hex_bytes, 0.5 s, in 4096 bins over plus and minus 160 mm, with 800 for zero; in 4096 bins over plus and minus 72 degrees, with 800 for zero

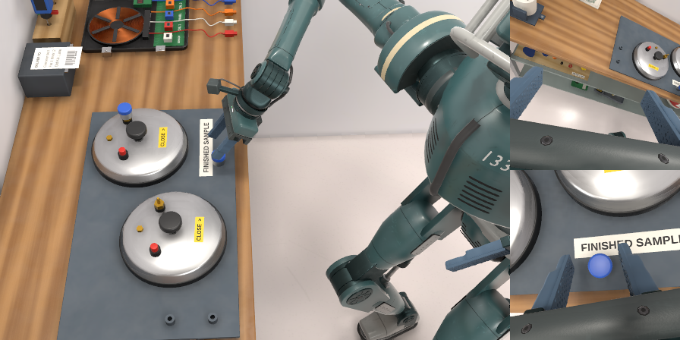R -84 1049 873, -55 83 -9, -16 1 99, 50. L 254 689 314, -74 67 3, -12 -17 98, 110. Base. Camera 1123, 0 80 61, 100 0 0

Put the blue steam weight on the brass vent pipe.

7298039288008008008B9800800800800800800000800800800
